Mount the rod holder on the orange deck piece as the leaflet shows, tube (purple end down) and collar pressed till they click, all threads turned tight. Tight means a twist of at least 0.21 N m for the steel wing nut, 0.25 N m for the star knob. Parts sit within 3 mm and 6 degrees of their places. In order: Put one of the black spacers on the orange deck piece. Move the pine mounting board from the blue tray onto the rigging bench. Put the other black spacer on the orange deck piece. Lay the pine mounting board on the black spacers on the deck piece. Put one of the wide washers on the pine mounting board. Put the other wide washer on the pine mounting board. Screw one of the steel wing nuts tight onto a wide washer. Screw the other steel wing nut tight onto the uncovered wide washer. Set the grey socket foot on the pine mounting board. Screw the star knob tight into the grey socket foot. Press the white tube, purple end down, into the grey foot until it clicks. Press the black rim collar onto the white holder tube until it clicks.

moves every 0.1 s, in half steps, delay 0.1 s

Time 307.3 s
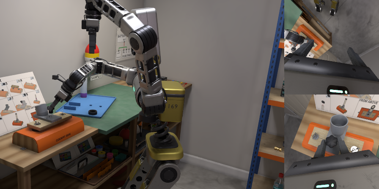C516 R391641624439579497495500600038e439595697 L453554568500600500511500401110e505534531

hold
hold
hold
hold
R500504500
R500508500
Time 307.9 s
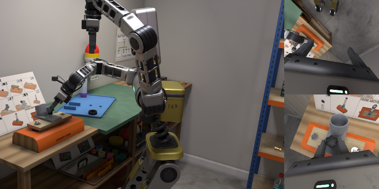C516 R391643625439579497495500600038e439596697 L453554568500600500511500401110e505534531

R500512500
R500512500
R500512500
R500510500
hold
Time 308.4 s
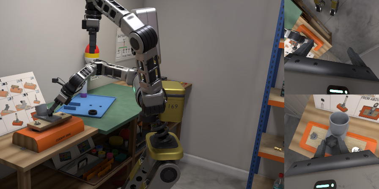C516 R391645624438579497495500600038e439597697 L454554568500600500511500401110e505534531

R498500501
hold
hold
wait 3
R498502501500502500510
R498502501499502498505
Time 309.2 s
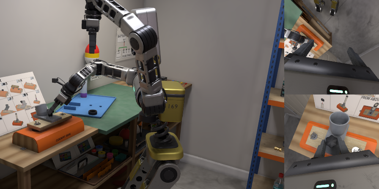C516 R391645624439579497495500600041e439597697 L453554568500600500511500401110e505534531

R500500500499500498500
hold
R500496500502500487500
R500490500504500465500
R500484500502500448500
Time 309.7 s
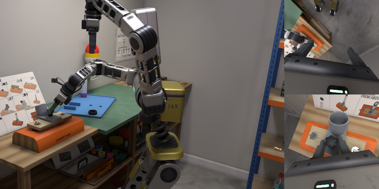C516 R391645625442581498496500600043e439597696 L453554568500600500511500401110e505534531

R502480499503500439500
R504482499503500439500
R504484499501500443500
R504490499503484458500
R503496500503456482500
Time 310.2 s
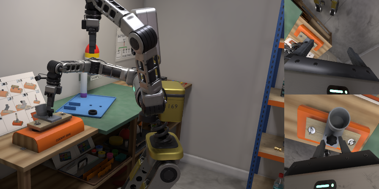C516 R391640625496600499494501600043e435594682 L453554568500600500511500401110e505534531

R500500500500430497500
R498500501498412501500
R498500501498402501500
R500500500500398503500
R500500500500398503500
